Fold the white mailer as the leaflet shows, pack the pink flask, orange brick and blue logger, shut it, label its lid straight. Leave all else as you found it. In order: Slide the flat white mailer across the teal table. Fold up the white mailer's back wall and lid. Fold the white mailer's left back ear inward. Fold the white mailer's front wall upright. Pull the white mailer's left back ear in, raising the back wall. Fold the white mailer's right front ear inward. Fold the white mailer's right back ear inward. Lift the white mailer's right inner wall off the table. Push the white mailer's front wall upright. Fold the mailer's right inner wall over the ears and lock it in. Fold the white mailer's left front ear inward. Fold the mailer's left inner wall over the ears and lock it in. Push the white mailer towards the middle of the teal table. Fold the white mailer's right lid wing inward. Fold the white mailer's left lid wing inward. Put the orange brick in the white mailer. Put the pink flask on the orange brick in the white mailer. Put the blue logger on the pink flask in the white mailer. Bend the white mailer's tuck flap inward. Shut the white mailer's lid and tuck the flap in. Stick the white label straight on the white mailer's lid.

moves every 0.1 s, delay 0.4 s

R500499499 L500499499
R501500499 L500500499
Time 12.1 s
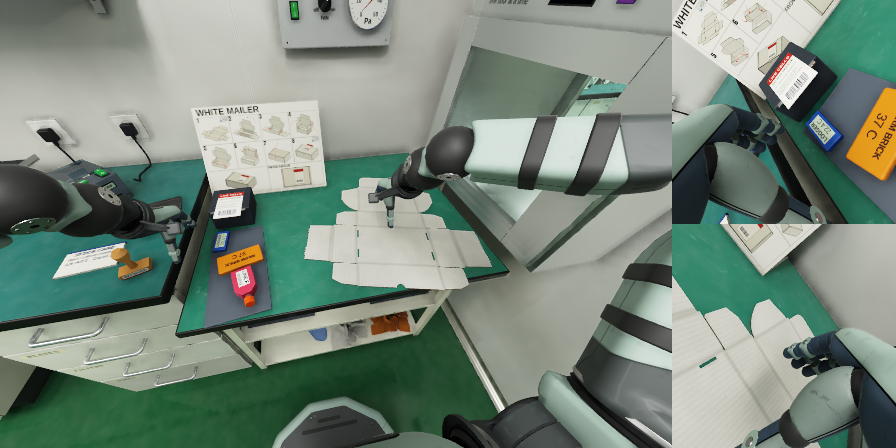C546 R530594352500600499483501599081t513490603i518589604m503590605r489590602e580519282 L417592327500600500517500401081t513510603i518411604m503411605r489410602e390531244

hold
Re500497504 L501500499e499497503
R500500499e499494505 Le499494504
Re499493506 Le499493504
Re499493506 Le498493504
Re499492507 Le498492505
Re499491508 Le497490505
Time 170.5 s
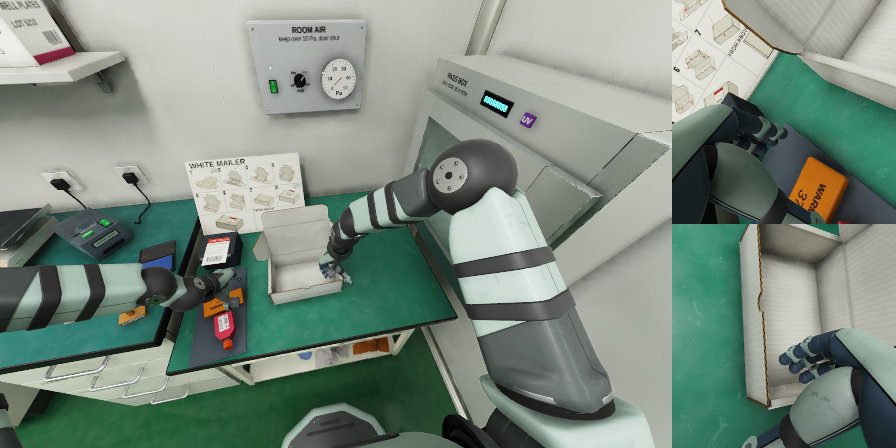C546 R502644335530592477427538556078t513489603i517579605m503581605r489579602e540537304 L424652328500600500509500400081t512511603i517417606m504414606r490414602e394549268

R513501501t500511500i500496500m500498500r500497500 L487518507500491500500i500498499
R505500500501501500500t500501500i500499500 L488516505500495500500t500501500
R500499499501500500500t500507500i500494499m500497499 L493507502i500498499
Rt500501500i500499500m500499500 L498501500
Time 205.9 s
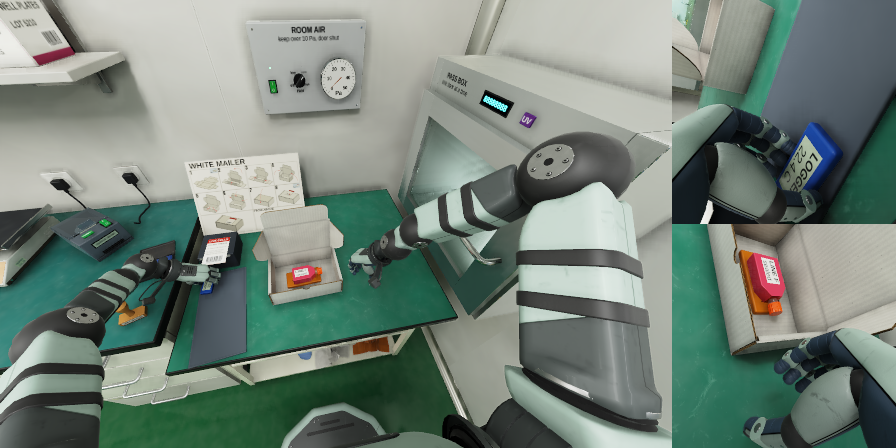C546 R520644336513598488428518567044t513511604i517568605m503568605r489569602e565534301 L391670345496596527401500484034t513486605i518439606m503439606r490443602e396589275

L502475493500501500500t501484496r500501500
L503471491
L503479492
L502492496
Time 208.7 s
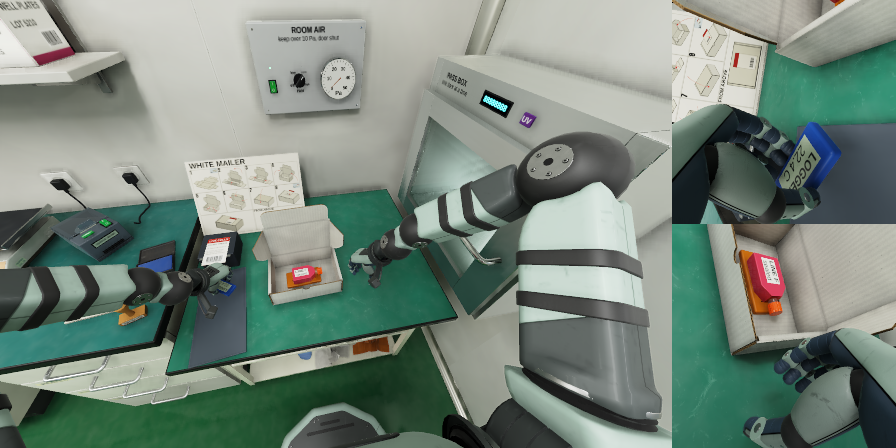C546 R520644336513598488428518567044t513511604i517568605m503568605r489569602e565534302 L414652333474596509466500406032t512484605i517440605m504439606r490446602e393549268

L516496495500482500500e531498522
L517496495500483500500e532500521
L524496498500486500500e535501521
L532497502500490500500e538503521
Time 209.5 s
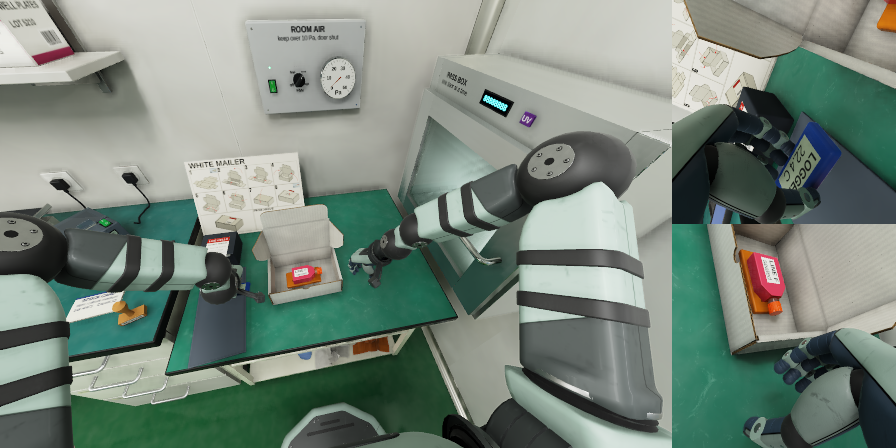C546 R520644336513598488428518567044t513511604i517568605m503568605r489569602e565534301 L427649329472596495517500401032t512484605i517440605m504439606r490446602e414546283

L543500523
L540502527
L537507529
L531512527
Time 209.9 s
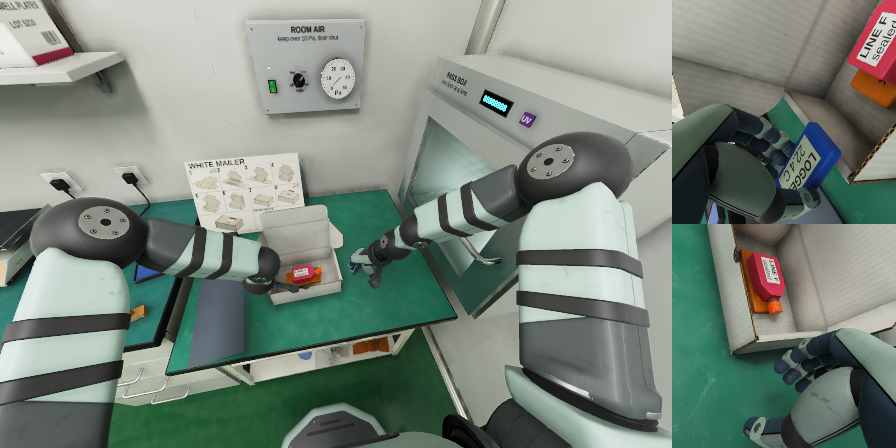C546 R519644336513598488428518567044t513511604i517568605m503568605r489569602e565534301 L446648334473596494522500402032t512484605i517440605m504439606r490446602e432548291

L522517520
L514520512
L505519505t502483496i500510498m500506498
L500516501
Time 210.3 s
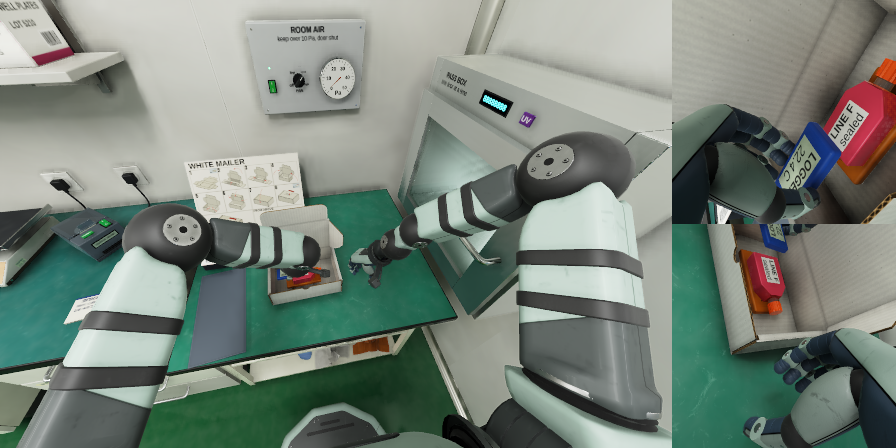C546 R519644336513598488428518567044t513511604i517568605m503568605r489569602e565534301 L464650346473596494522500402032t512484605i517440605m504439606r490446602e449554294

L499509499
hold
hold
hold
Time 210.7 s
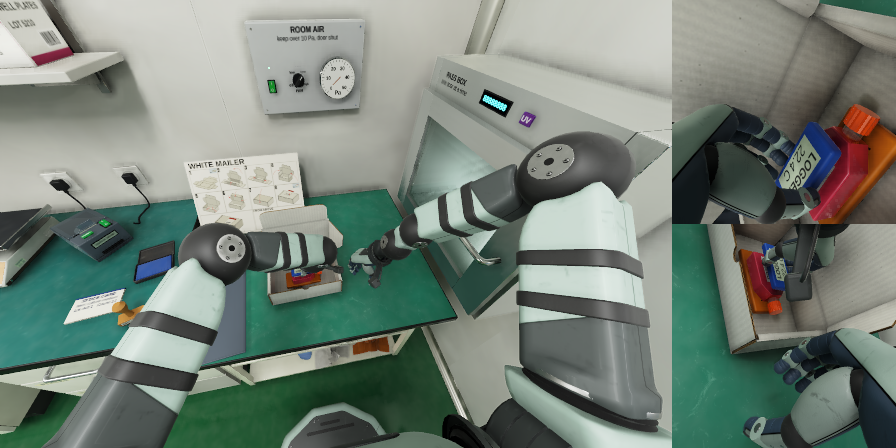C546 R519644336513598488428518567044t513511604i517568605m503568605r489569602e564534301 L471658352472596494522500402032t512484605i517440605m504439606r490446602e457564295

hold
L498500498
L497500498
hold
hold
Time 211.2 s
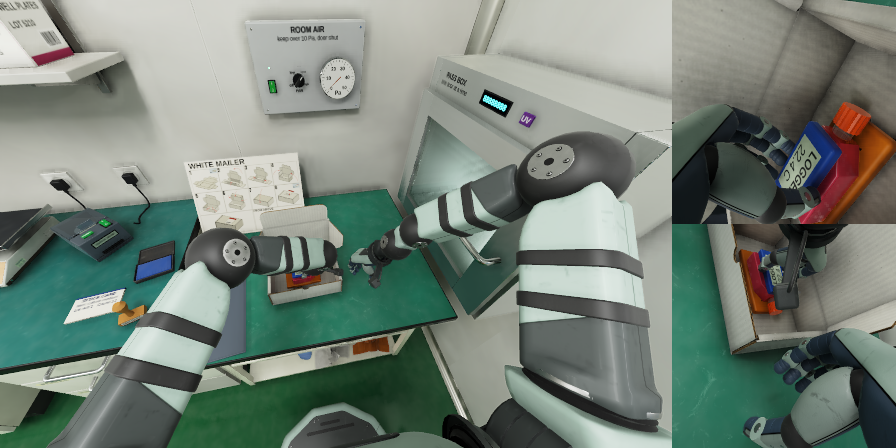C546 R519644336513598488428518567044t513511604i517568605m503568605r489569602e565534301 L471660352472596494522500402032t513483605i518440606m503439605r490446602e457566296

hold
Lt501491498i500506499m500504499
Lt500499500i500501500m500501500
Lt500501500i500499500m500499500r500499500
hold
Li500499500m500498500r500498500
Lt500501500i500498500r500498500
Lt500504500i500495500m500495500r500495500
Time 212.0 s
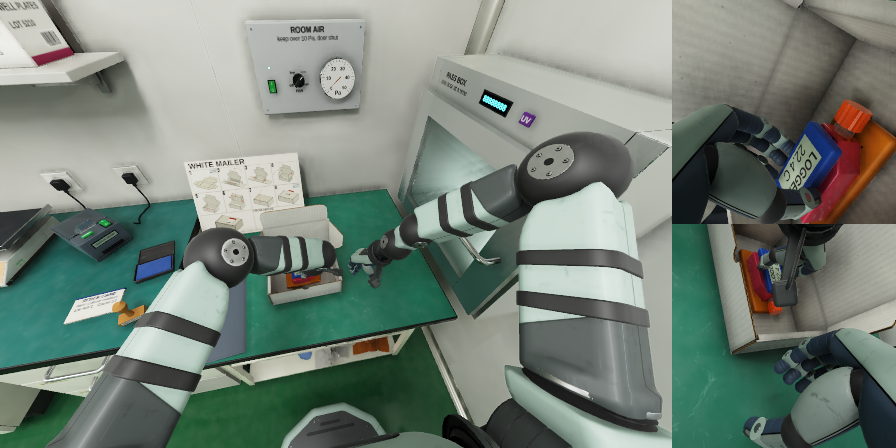C546 R519644336513598488428518567044t513511604i517568605m503568605r489569602e565534301 L470660352472596494522500402033t513485605i518439606m503439606r490446602e457566296

Lt500507500i500491500m500493500r500490500
Lt500505500i500491500m500495500r500489500
L499499499t500502500i500495500r500491500
Li500500499
Lt500499500i500502500
hold
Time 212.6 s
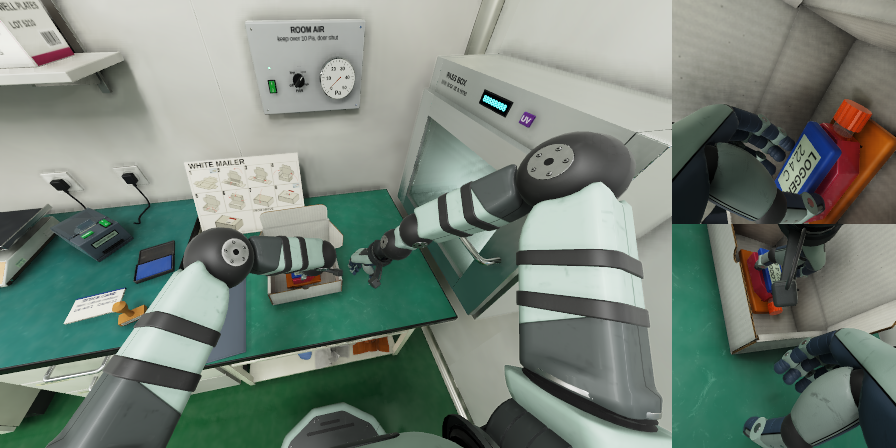C546 R519644336513598488428518567044t513511604i517568605m503568605r489569602e565534301 L470660352473596494522500402045t513490605i518432606m503432606r490438602e457566296

hold
L499497499
L499494499
L499488499
L499478499
L499476498e494487499
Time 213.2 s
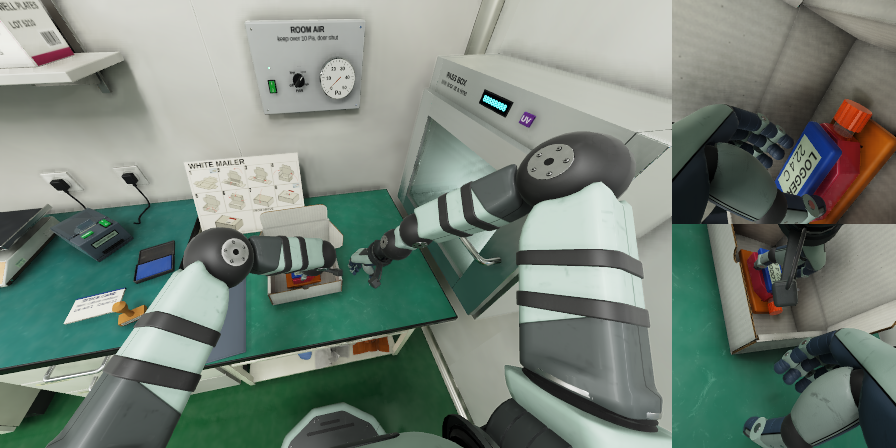C546 R519644336513598488428518567044t513511604i517568605m503568605r489569602e565534301 L470660352473596494522500402047t512490605i518431606m503431606r490431602e457566296

L500486498
hold
hold
hold
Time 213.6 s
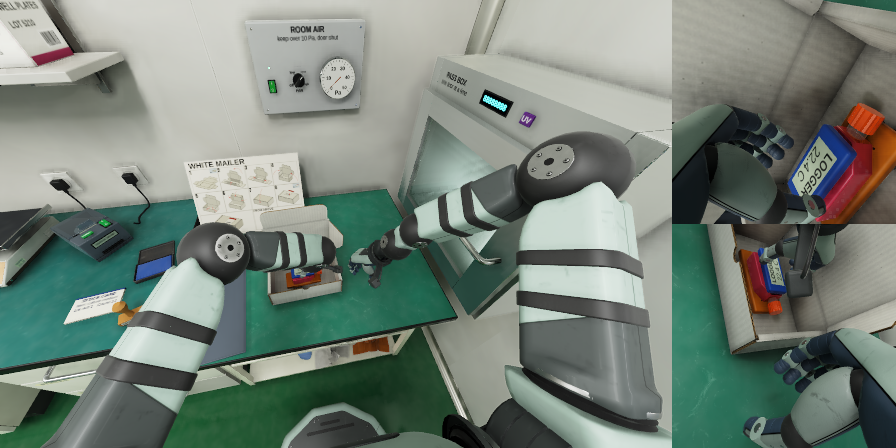C546 R519644336513598488428518567044t513511604i517568605m503568605r489569602e565534301 L470655352473596494522500402047t512490605i518431606m503431606r490431602e456562295

R497494501 L498498499502502499500t500497500i500503500m500504500r500503500
R494487503501501502500 L498497498505504498500t500493500i500507500m500507500r500507500
R488478507502503503500 L498495498508507496500t500490500i500510500m500510500r500510500
R484471509502504504500 L498493497510509495500t500489500i500511500m500511500r500511500
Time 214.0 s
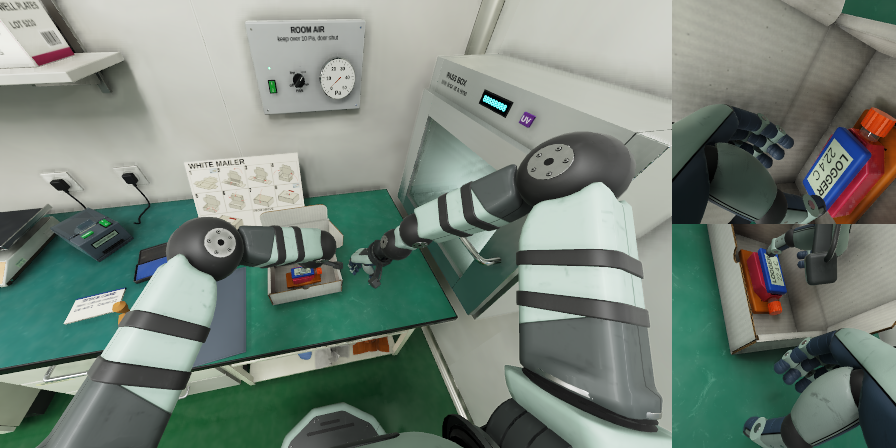C546 R519644336513598488428518567044t513511604i517568605m503568605r489569602e565534301 L470652352473596494522500402047t512490605i518431606m503431606r490431602e455560295

R482465512503504505500 L498492497512511494500t500489500i500511500m500511500r500511500
R482463513503504505500 L498493497513512494500t500490500i500507500m500506500r500505500
R482463514503504505500 L498492498513513493500t500496500i500506500m500505500r500505500
R480463514503504505500 L498493498513513493500i500502499m500502499
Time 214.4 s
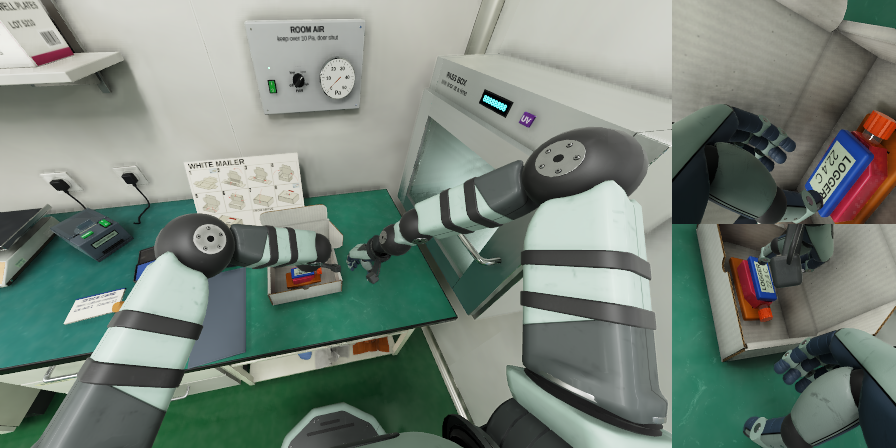C546 R517639338510599489429515568044t513511604i517568605m503568605r489569602e564532300 L470651352475597502516506401035t513485605i518437606m503438606r490437602e451557295

R479464514503503504500 L498493498514512493500t500495498i500505499m500503499
R478466514502503504500 L498493497514512494500t500498500i500501500m500501500
R476468515 L498493497513512494500
R474470517501501501500 L498493498513512493500
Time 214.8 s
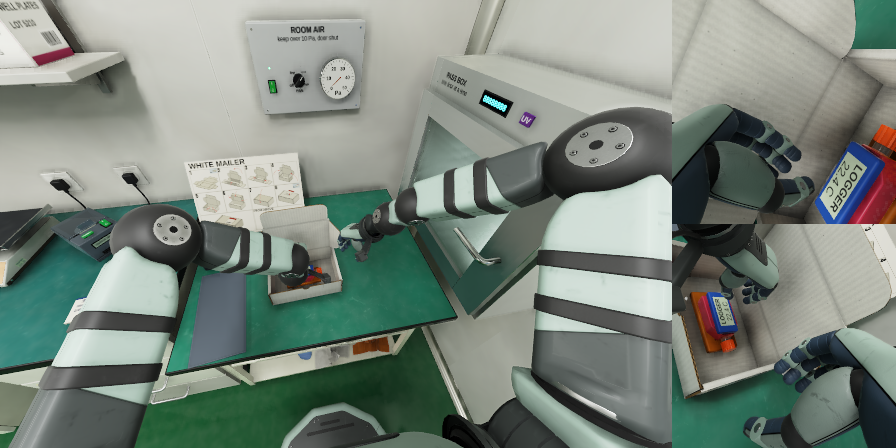C546 R509624344502600492432507573044t513511604i517568605m503568605r489569602e564525295 L470648352486596523500523403014t513474605i518447606m503447606r490446602e441553294

R471473517 L499493499512512493500
R469477518 L499491501512511494500
R466484520 L499489506509509495500
R465492519 L498488510506506496500
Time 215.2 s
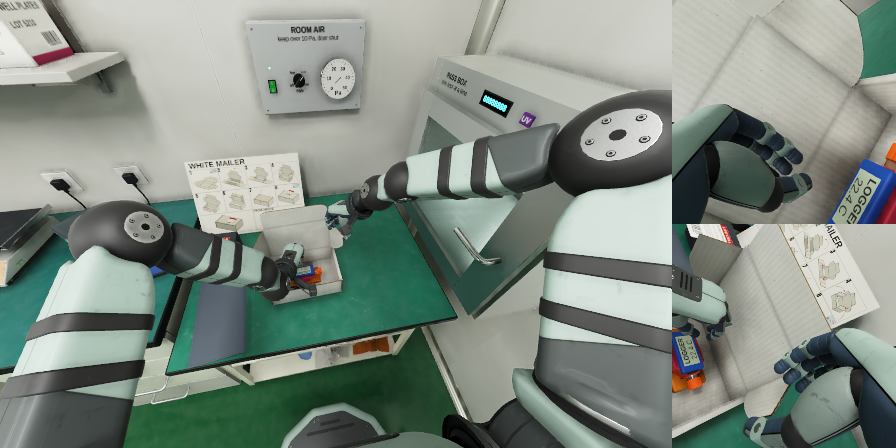C546 R500610351497600495435502576044t513511604i517568605m503568605r489569602e560522292 L470645352500590543486543411009t513472604i518450605m503450605r490449602e435550292

R469502515 L497489512
R476510510 L497491512
R488515500501500501500 L498494509
R498516490502500502500 L500497505
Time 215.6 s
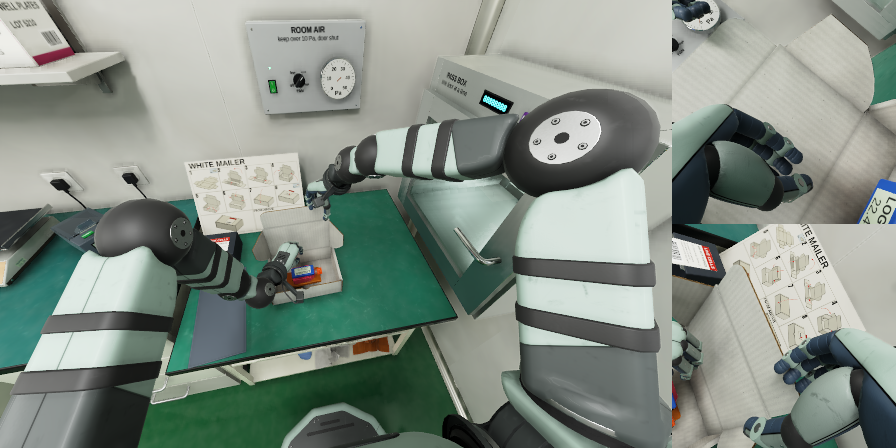C546 R486600360497600496435501576044t513511604i517568605m503568605r489569602e549523294 L469641354514582556477558422010t513472605i518450606m503449606r490449602e443550293

R504515482503500502500 L501501502
R506513477503500502500 L501503501
R507513475503500503500i501498500 L500507500
R506514476502500503500i501496500e513498500 L499511500r499497501
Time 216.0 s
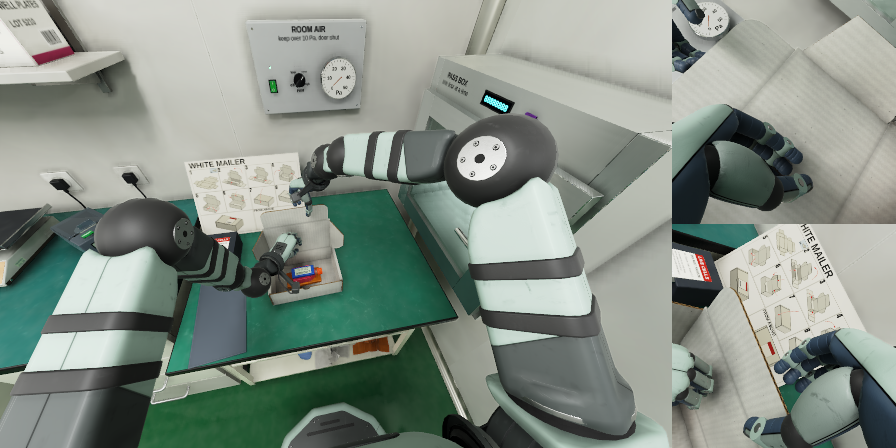C546 R476604364497600496435501576044t513511604i517568605m503568605r489569602e540528297 L468638359518580557476560424010t513472605i518450606m503449606r490449602e443550292

R506518476502500502500i501494500e510501502 L499515500r499497501
R506520478502499501500i500493500 L500516501r499497501
R505523481502499501500i500492500 L500517500r499497501
R505525483503500502500i500491500 L500517499r499497500
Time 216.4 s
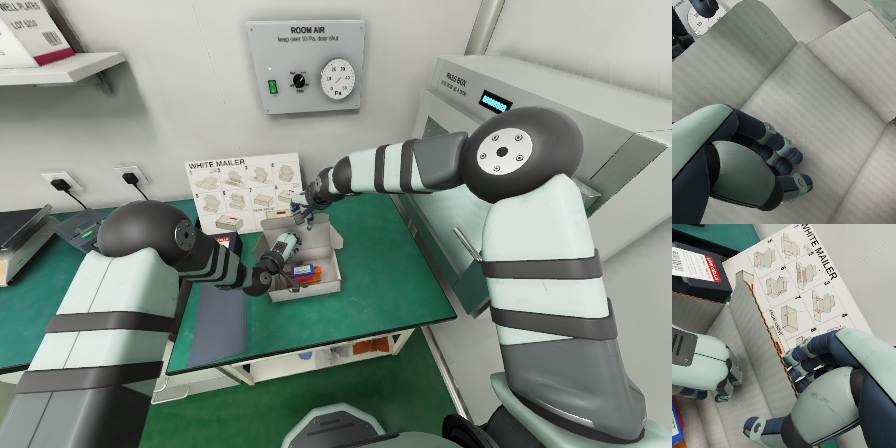C546 R477609357492600501436494576046t513511604i517572605m503568605r489569602e544526297 L468639360518580558476560424010t513472605i518450606m503449606r490451602e442551294

R505528487505500504500i500490500 L501517498
R505530490507500506500 L501516497r500500499
R504531495509500508500i500492500 L501515496r501501500
R503529498510500508500i500499500 L501512496
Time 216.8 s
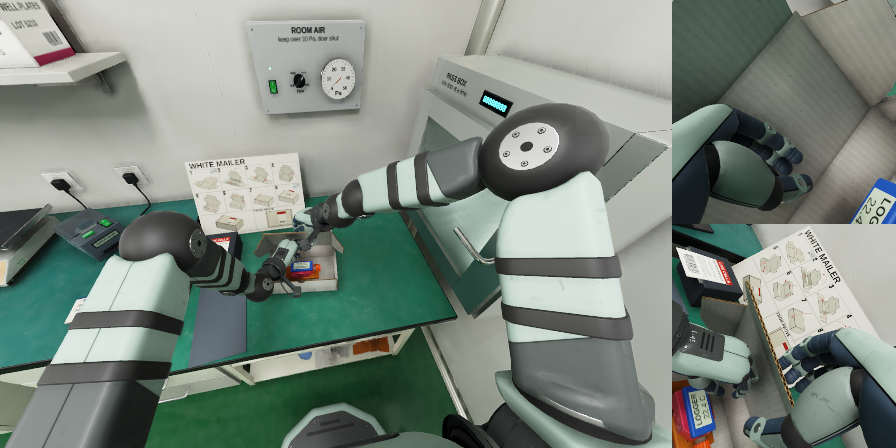C546 R479616348488599505436488576046t513511604i518572605m503568605r489569602e547526297 L468646360517580558476561424010t513472605i518450606m503449606r489449602e443558295

R502521499506500505500i500504500m500497500 L501508497
Ri500505500
R501504501500500500500i500504500r500498501
Rr500498501
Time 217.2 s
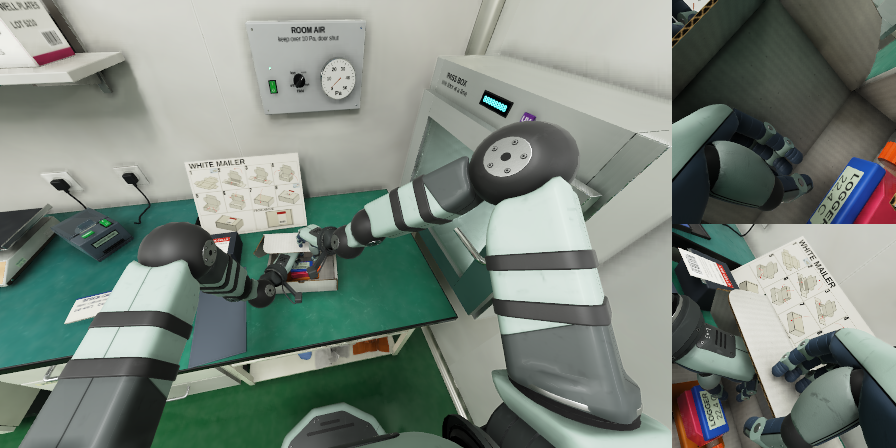C546 R480626345479596517438473574043t513511604i518562605m503570605r489569602e549533302 L468653359518580558476560424010t513472605i518450606m503449606r489448602e443564297

R501502500
Rr499498500
hold
L500499500
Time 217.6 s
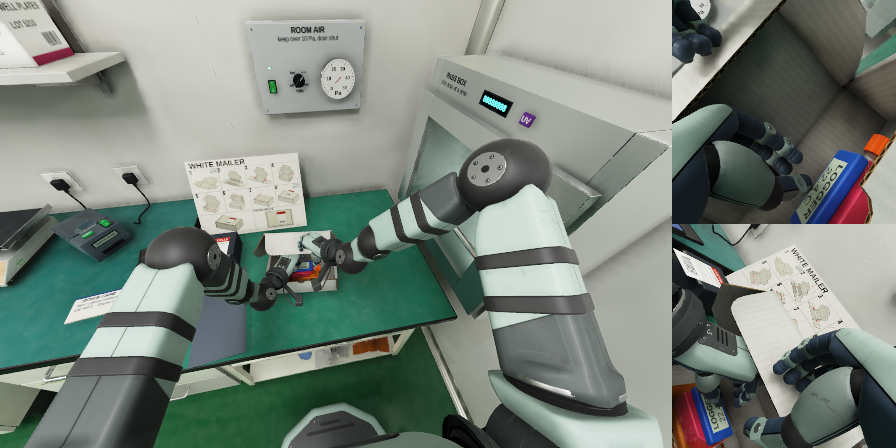C546 R480631345474594523439466572043t513511604i518566605m503568605r490569602e550538305 L468655358518580557476560424010t513472605i518450606m503449606r490448602e444566297

hold
hold
hold
R502497500497500498500 L500497494498500501500t500502500i500497500m500498500r500498500
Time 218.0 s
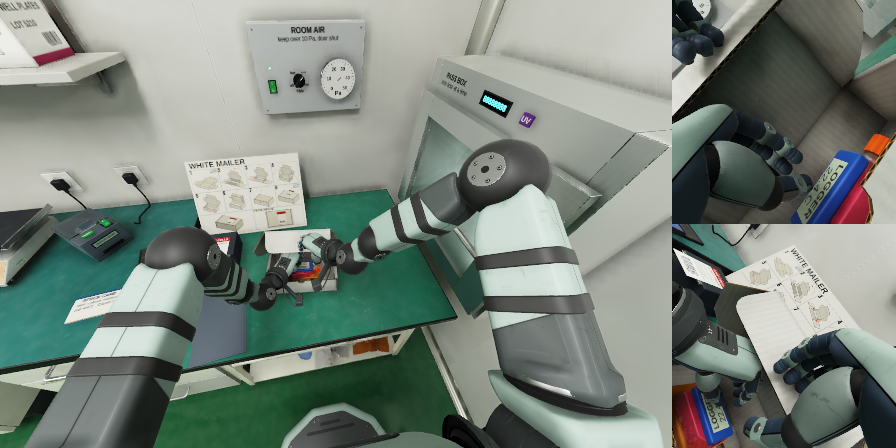C546 R480631345474594523439466572043t513511604i518567605m503567605r490568602e550538306 L468655358518580557476560424010t513472605i518450606m503449606r490448602e444566297

R505491498495500495500r500500501 L500494488494500502500t500506500i500494500m500494500r500495500
R510482496492500493500 L501489478490500503500t500509500i500491500m500491500r500491500
R516477494489500491500 L500485470486500504500t500511500i500489500m500489500r500491500
R525475493490500491500 L497484466484498505500t500512500i500489500m500489500r500490500
R533478492492501493500 L492486467484496504500i500491500m500491500r500491500
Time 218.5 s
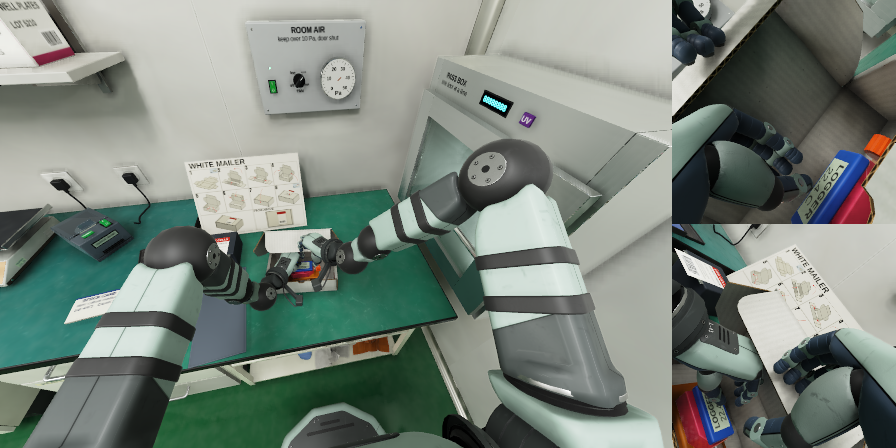C546 R480631344475594521439467572043t513511604i518567605m503567605r489567602e550537305 L468655358517581557476559423011t513472605i518449606m503449606r490448602e444565296

R538486493493503495500 L485490471486492503500
R539496496494505497500r500500499 L477493475487488502500
R532509499496509499500 L471495478488486502500
R524519502497514501500 L468496481489486502500
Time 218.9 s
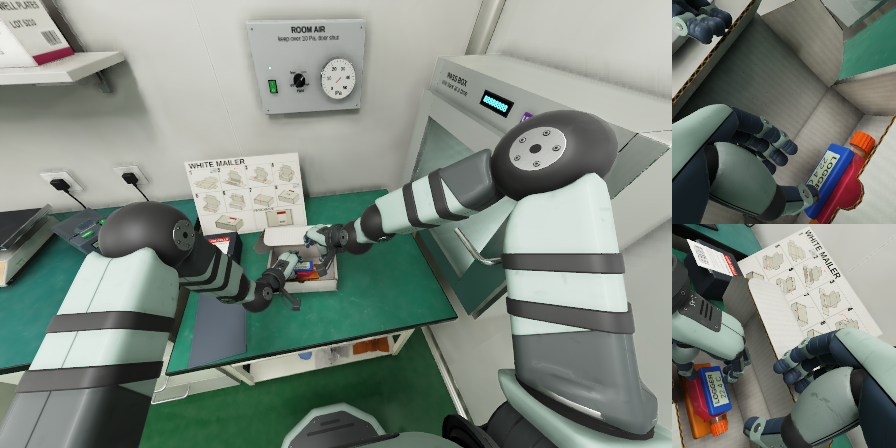C546 R488622342486599508436485575043t513511604i518567605m503567605r490568603e554526297 L468650346512591540474542413033t512483605i518437606m503438606r490438602e442549293

R519527504497517501500e501515513 L464496488490488500500
R518530504497519501500 L460496496491492498500
R517531504497519502500 L457495506491496495500
R516530505497518502500 L454493515492499493500
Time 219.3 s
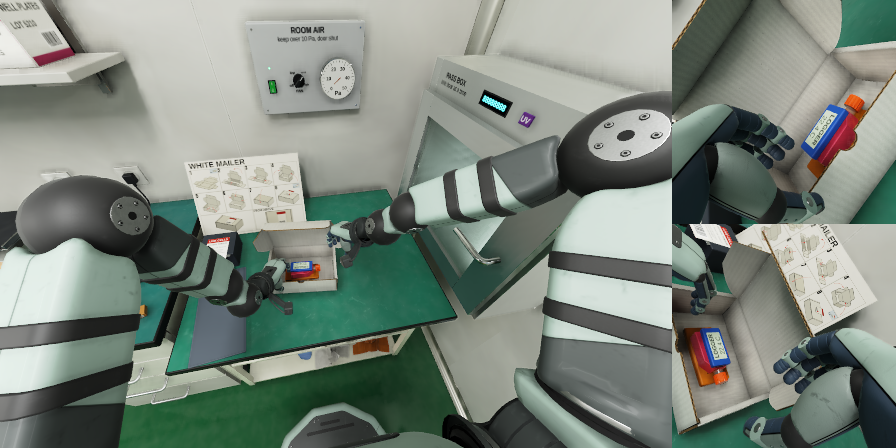C546 R503620340491600501442494581043t513511604i518567605m503567605r490568602e563523293 L458646335504597523487523404044t512488605i518432606m503432606r490432602e438538287

R515525510497516503500 L457491522493501491500
R513516517497512505500 L464488527494503490500
R509503528497505509500 L476485534496504488500
R506492534497500511500 L487484537498505488500
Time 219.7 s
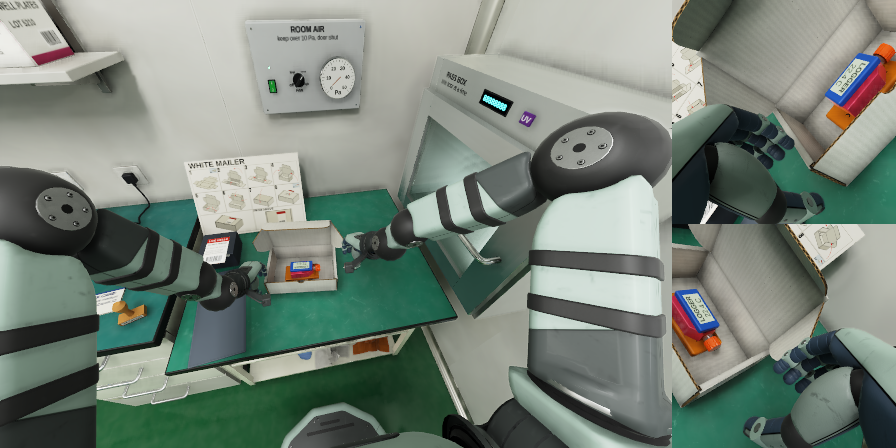C546 R511632342488599499466497594043t513511604i518567605m503567605r489568602e563529298 L442644332505599509501509400044t512488605i518432606m503432606r490432602e428533282

R504491524498499508500 L494488524499503492500
L498495507500501497500
hold
hold
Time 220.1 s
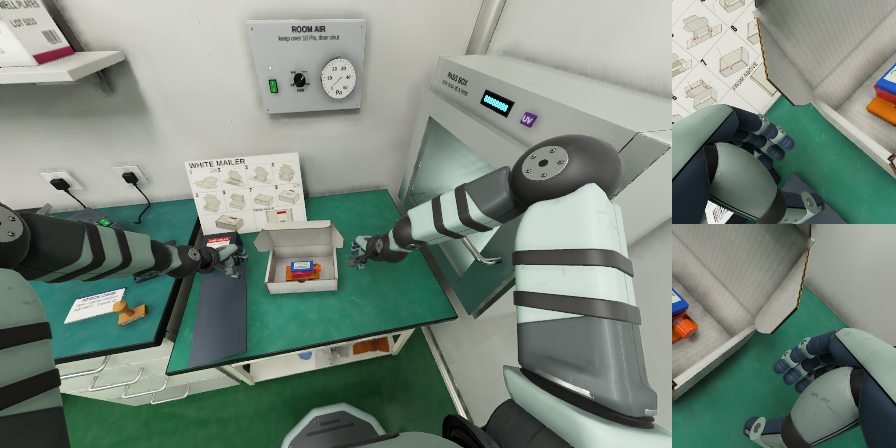C546 R516640350480598496482500598043t513511604i518567605m503567605r489568602e566536303 L428640344520598500498500400044t512488605i518432606m503432606r490432602e415536278

L501499499
hold
L502500500
hold
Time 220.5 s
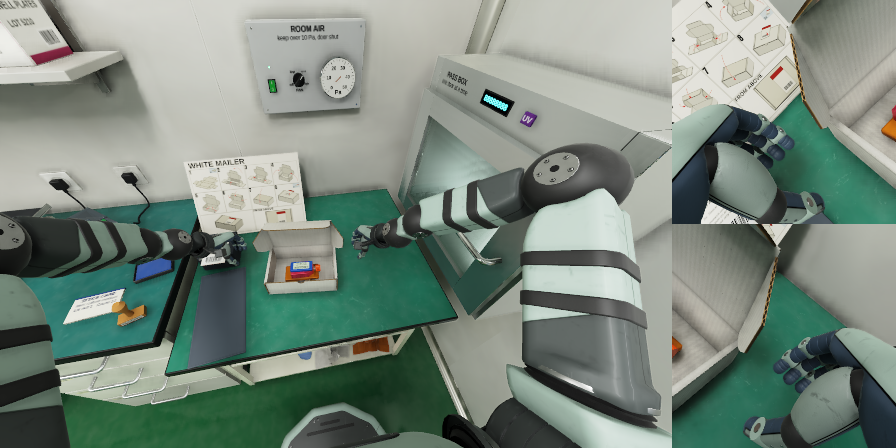C546 R517638356473596494482501598043t513511604i518567605m503567605r489568602e570538302 L426637350527596499495500400044t512488605i518432606m503432606r490432602e411539278

hold
L501499499
hold
hold
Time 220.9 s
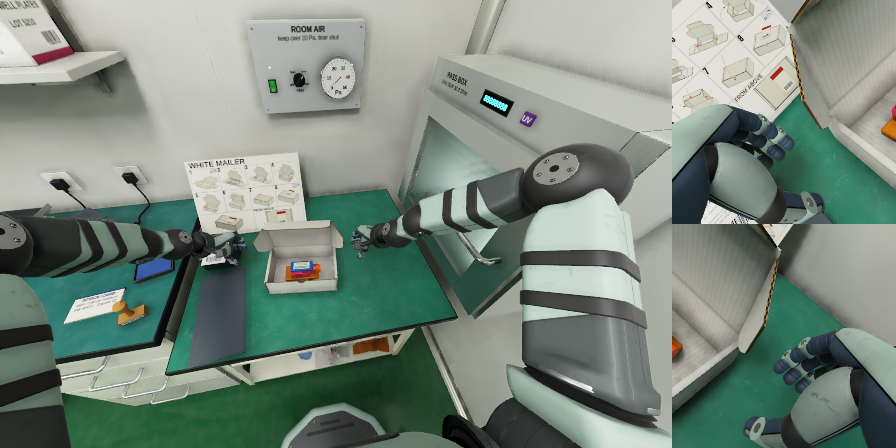C546 R517638356473596494482501598043t513511604i518567605m503567605r489568602e570538303 L426637350527596499495500400044t512488605i518432606m503432606r490432602e412539278

R500499504500498502500 L501498504500502498500
R498498509499496505500 L501497509499504495500
R497496517497494508500 L501496517499506492500
R496493523497492511500 L500494524498508489500
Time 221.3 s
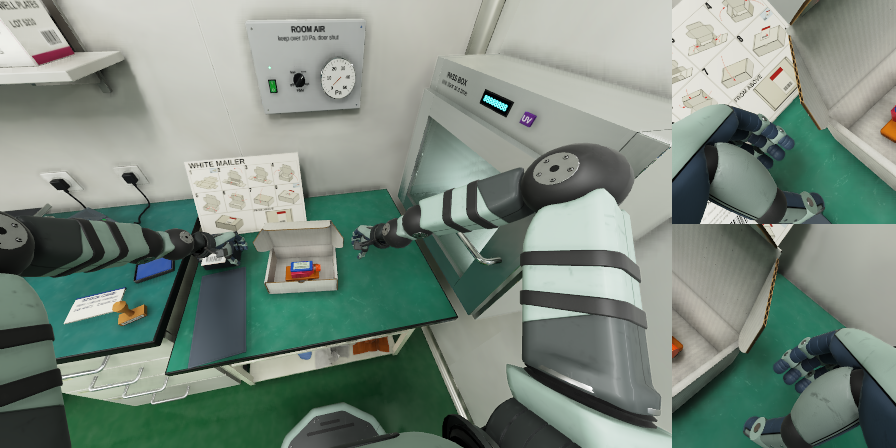C546 R517638356473596494482501598043t513511604i518567605m503567605r489568602e570538303 L426637350527596499495500400044t512488605i518432606m503432606r490432602e412539278

R495493526497491512500 L501493527498510488500
R494493526497490512500 L503493526498510488500
R492493521497491511500 L506494522499509489500
R490495515497493510500 L508494516499508490500
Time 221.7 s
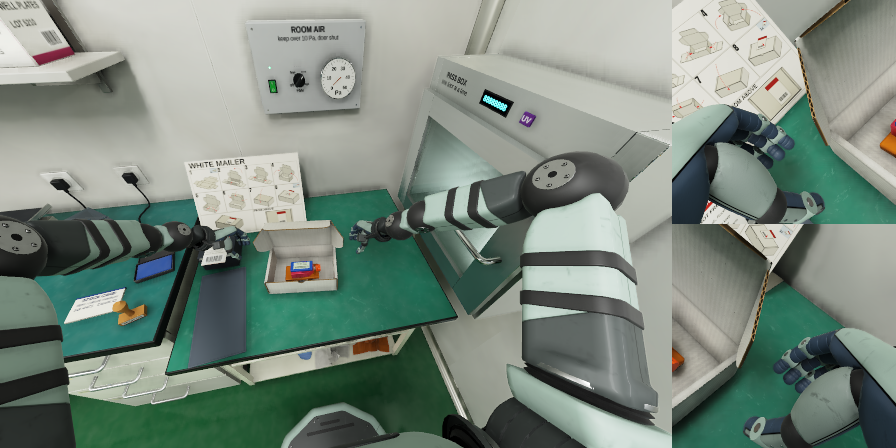C546 R515636361466593489475502597043t513511604i518567605m503567605r490568602e572541304 L427636356535593495488499401044t512488605i518432606m503432606r490432602e410544280

R485496508498495508500 L513496510500506492500
R482498503500496506500 L517498505501503495500
R478499498502497504500 L522498501502502497500
R476500495503499502500 L525499498503501498500
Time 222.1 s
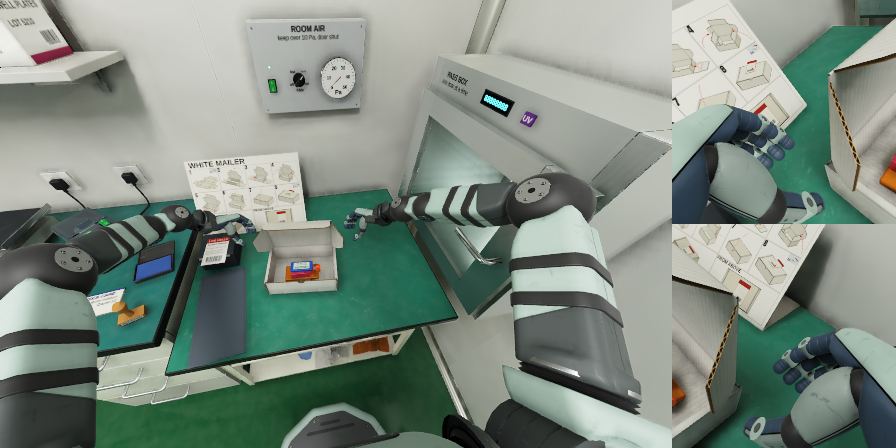C546 R512634371453586479462501592043t513511604i518567605m503567605r490568602e574550307 L429633366550586486474499403044t512488605i518432606m503432606r490432602e407561284

R475500494502500501500 L526499496
R476499493 L526499495501500499500
R478499491501500501500 L523499494501500499500
R482500489502500501500 L520501491502500499500
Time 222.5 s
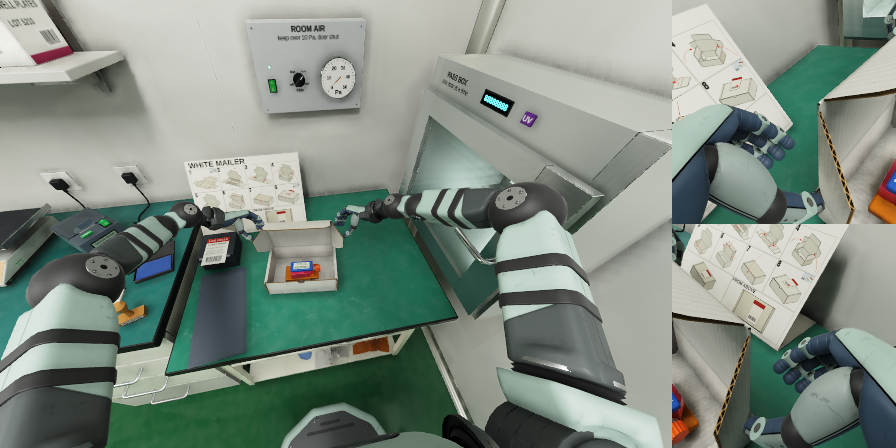C546 R503633372447582477457498590043t513511604i518567605m503567605r490568602e571556309 L437633369555582485469503405044t512488605i518432606m503432606r490432602e410570287

R488503485504500502500 L515503486504500499500t502500500
R493505481507500503500t503501501 L510505482507500498500t503500500
R499510479509500504500 L504510479510500497500t504499500
R503513479511500505500t504501501 L500513478511500496500t504499500
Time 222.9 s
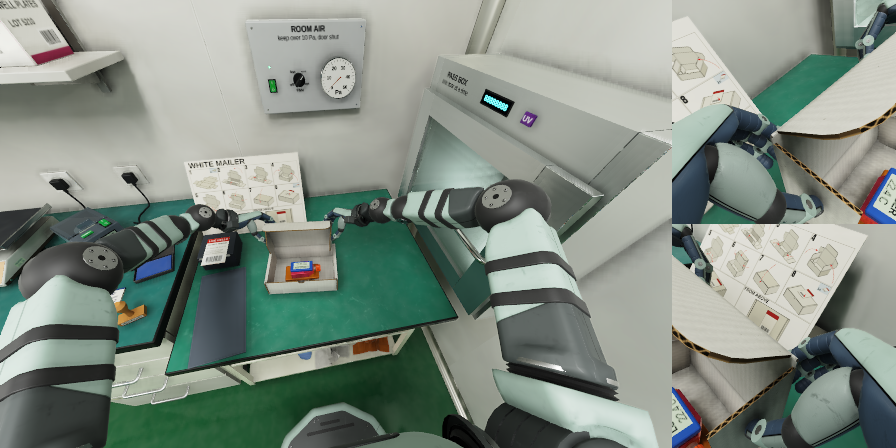C546 R493634370447582478457495590044t511511604i518567605m503567605r490568602e566556311 L447633368556582486469505405045t511489605i518432606m503432606r490432602e412565287

R505516480512500506500 L498515480512500496500t504499499
R507517481512500506500t503501500i499499500 L496516481513500496500
R510518482511500506500i499498500e515527500 L493517482513500496500i500502499
R512517484511500505500t501501499i499499500r500499500e515530499 L491516483511500496500
